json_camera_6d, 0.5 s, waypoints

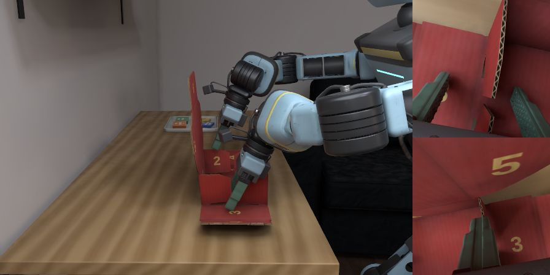R 28 21 1212, -39 89 23, 2 -24 97, 0. L 58 141 1019, -44 87 23, 5 -24 97, 74. Base. Camera 404, -1 -97 -24
{"right": {"position": [0.028, 0.021, 1.212], "rotation": [-0.920, -0.383, -0.078, 0.019, -0.243, 0.970], "gripper": 0.000}, "left": {"position": [0.058, 0.141, 1.019], "rotation": [-0.899, -0.435, -0.060, 0.049, -0.236, 0.970], "gripper": 0.074}, "base": [0.000, 0.000, 0.000]}

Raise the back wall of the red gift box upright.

{"right": {"position": [0.027, 0.027, 1.213], "rotation": [-0.922, -0.380, -0.078, 0.018, -0.241, 0.970], "gripper": 0.000}, "left": {"position": [0.057, 0.141, 1.020], "rotation": [-0.890, -0.451, -0.067, 0.050, -0.241, 0.969], "gripper": 0.000}, "base": [0.000, 0.000, 0.000]}
